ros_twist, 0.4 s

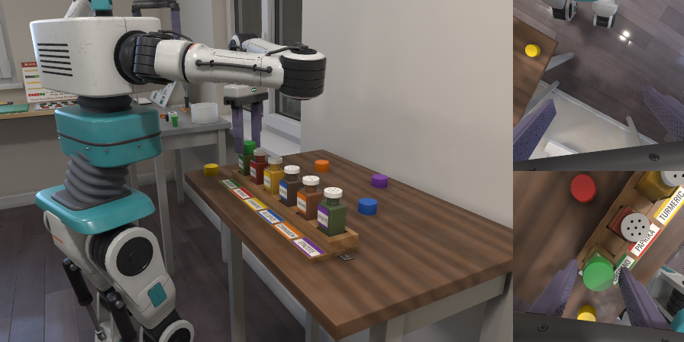R 303 -252 112, 0 0 -100, -100 -9 0, 60. L 315 140 359, 0 0 -100, -30 95 0, 128. Base. Camera -468 -1007 412, 69 65 -33, 68 -73 -2

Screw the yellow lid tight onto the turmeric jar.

right_twist: {linear: {x: -0.002, y: 0.011, z: 0.078}, angular: {x: 0.00, y: 0.00, z: 0.13}}
right_gripper: {position: 0.060}
left_twist: {linear: {x: 0.000, y: 0.000, z: 0.000}, angular: {x: 0.00, y: 0.00, z: 0.00}}
left_gripper: {position: 0.128}
cmd_vel: {linear: {x: 0.000, y: 0.000}, angular: {z: 0.000}}
